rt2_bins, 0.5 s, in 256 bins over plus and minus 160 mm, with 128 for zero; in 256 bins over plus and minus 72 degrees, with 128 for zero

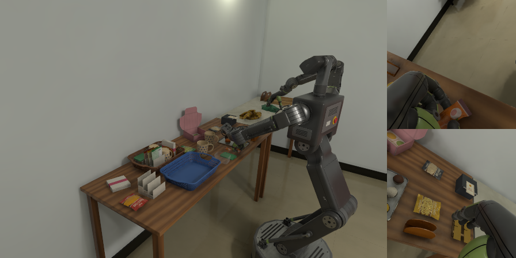R 434 -269 315, 0 0 -100, 100 0 0, 96, tips 15 -12 123, 21 106 124, 4 106 125, -13 107 122, -28 104 102. L 490 56 13, 1 -1 -100, 31 95 -1, 3, tips 18 -33 107, 18 -58 107, 6 -45 65, -10 -41 59, -21 -40 53. Base. Camera -528 1414 830, 69 -62 -36, -66 -75 2

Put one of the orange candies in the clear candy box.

0 128 128 128 128 128 128 0 128 128 128 128 128 128 128 128 128 128 128 128 128 128 128 132 160 189 121 110 141 255 128 128 128 128 128 128 128 128 128 128 128 128 127 127 127 128 128 128
